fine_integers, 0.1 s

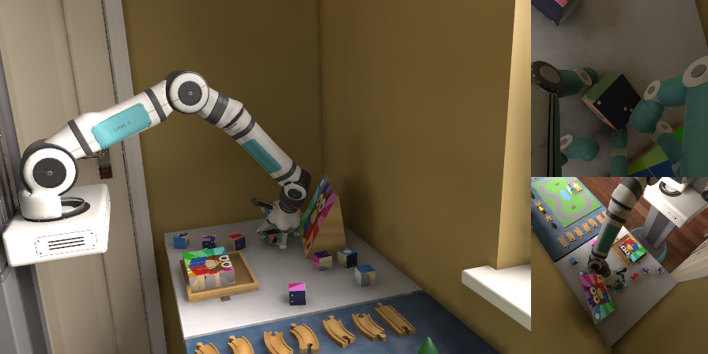R 648 234 32, -11 59 -80, 98 17 0, 50, tips 0 -47 147, 26 -8 108, 16 21 146, -15 21 146, -25 -8 108. Base. Camera 258 -1185 631, 24 93 -27, 96 -26 -6
64818,23396,3205,-16657,-19830,-5571,5035,0,-4739,14696,2587,-819,10834,1573,2104,14640,-1505,2104,14639,-2541,-823,10831,0,0,0

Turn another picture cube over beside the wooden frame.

64835,23369,3225,-16664,-19819,-5569,4826,0,-4187,14698,2596,-819,10826,1430,1956,14638,-1409,1958,14637,-2550,-823,10823,-9,-20,2
